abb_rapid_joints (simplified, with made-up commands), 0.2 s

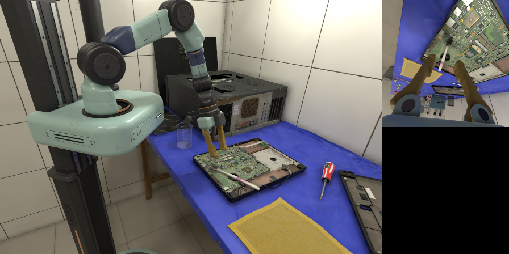R joints -54 56 106 124 -24 -51, 301 204 866, 31 -13 -94, 38 92 0, 40. Torso joints 800. Camera 386 -390 1235, -26 86 -44, 96 30 1
MoveAbsJ [-53.8,55.5,106.0,124.1,-23.6,-51.0], v10, fine, tool0;
g_MoveTo 40.5;
Set_torso [799.7];

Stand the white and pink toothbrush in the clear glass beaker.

MoveAbsJ [-53.3,57.9,104.1,122.8,-23.3,-50.1], v50, fine, tool0;
g_MoveTo 35.5;
